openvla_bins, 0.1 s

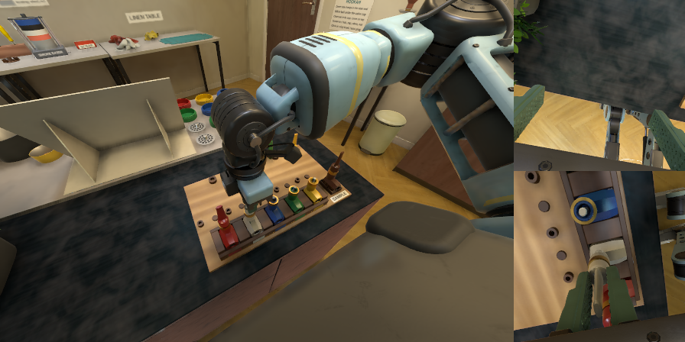R -17 72 387, 2 66 75, 45 67 -59, 17. L -375 108 179, 0 67 74, 88 -36 32, 110. Base. Head -29 48. Camera 466, 0 -67 -74

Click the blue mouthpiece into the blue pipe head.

127 124 124 128 128 128 39 128 128 128 128 128 128 255 128 128 128 128 128
